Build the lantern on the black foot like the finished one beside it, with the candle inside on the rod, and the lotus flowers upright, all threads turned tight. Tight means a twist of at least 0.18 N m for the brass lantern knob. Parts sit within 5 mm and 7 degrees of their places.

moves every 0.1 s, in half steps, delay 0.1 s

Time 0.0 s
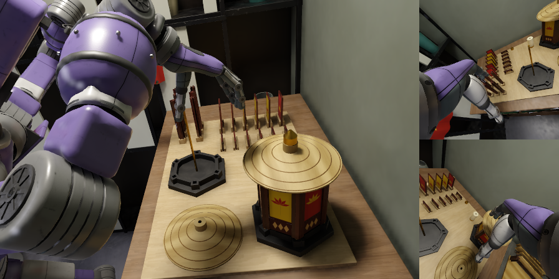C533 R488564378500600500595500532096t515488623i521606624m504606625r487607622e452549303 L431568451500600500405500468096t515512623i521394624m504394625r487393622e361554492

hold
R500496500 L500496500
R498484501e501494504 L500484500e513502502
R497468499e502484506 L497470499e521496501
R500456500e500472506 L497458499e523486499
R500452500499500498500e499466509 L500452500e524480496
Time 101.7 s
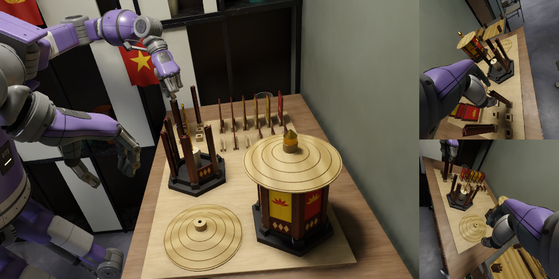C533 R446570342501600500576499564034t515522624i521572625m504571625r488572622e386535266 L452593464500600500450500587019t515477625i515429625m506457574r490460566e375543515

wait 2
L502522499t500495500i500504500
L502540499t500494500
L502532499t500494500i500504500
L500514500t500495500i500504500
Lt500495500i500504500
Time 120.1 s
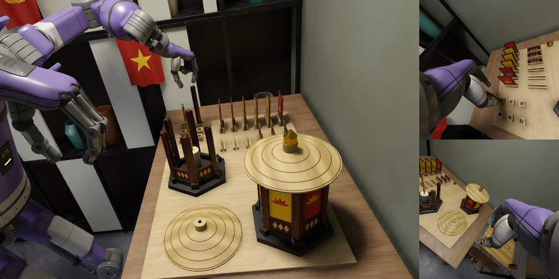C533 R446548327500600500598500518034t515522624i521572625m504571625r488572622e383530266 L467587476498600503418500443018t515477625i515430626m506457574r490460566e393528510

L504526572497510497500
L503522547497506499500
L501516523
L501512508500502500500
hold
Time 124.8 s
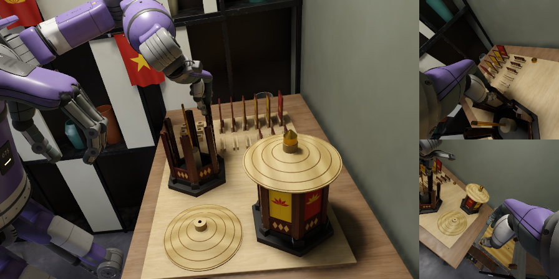C533 R446548327500600500598500518034t515522624i521572625m504571625r488572622e383529266 L482589427502600501454501411001t517466624i516445626m506455563r489457555e435523468

hold
L502500499500504500500
L504502501500512500500t500483494
L505506503500516500500
L503510503
L501510502
L500510500
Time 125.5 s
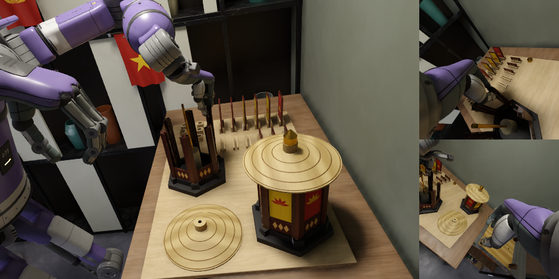C533 R446548327500600500598500518034t515522624i521572625m504571625r488572622e383529266 L483590427501600501447501415001t516466624i516445626m506455563r489457555e435524470

L500510500
L500500500
hold
L500500500
hold
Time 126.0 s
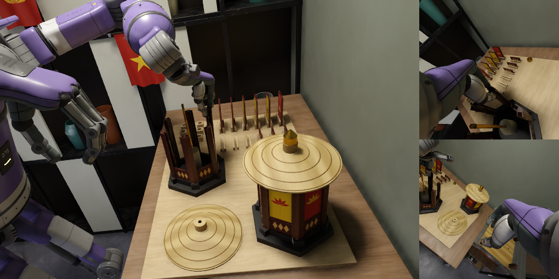C533 R446548327500600500598500518034t515522624i521572625m504571625r488572622e383530266 L483591427502600501447501415001t515466624i516445626m506455563r489457555e435524470

hold
hold
L500498500
L500496500
L500494500
L500494500
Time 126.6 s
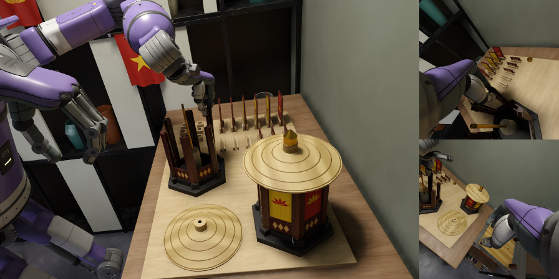C533 R446548327500600500598500518034t515522624i521572625m504571625r488572622e383529266 L483590427501600501447501415001t515466624i516445626m506455563r489457555e435524470

hold
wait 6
L500500500500498500500
L503500501500496500500
L504502501500492500500
L504502501500492500500
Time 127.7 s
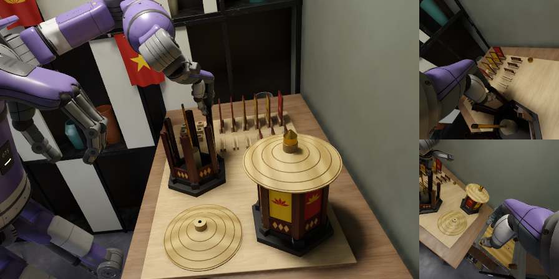C533 R446548327500600500598500518034t515522624i521572625m504571625r488572622e383529266 L483590427502600501448501415001t515466624i516445626m506455563r489457555e435524470

L504504501500494500500
L503508501
L501512502
L500512500
L500512500
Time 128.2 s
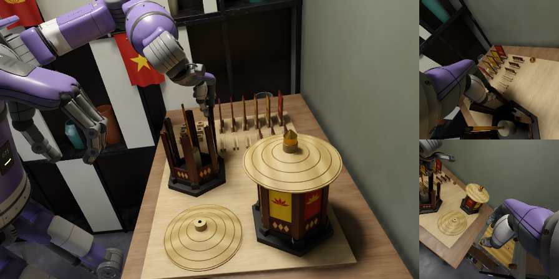C533 R446548327500600500598500518034t515522624i521572625m504571625r488572622e383529266 L484591427501600501452501412001t515466624i516445626m506455563r489457555e435525468

L500512500
L500512500
L500512500
L500508500
L500504500
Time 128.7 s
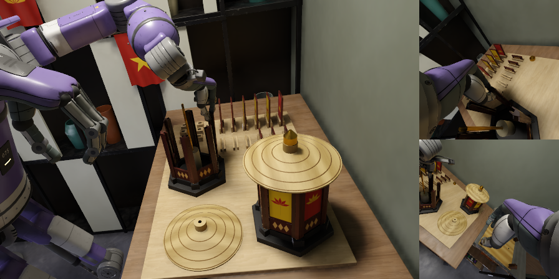C533 R446548327500600500598500518034t515522624i521572625m504571625r488572622e383529266 L484595427501600501452501412001t515466624i516445626m506455563r489457555e436527468

hold
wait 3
R502502508 Lt501491497i502509497
R507504521 Lt500501500i500501500
R514510542 Li500499500
R521518565 Lt500501500i499498500
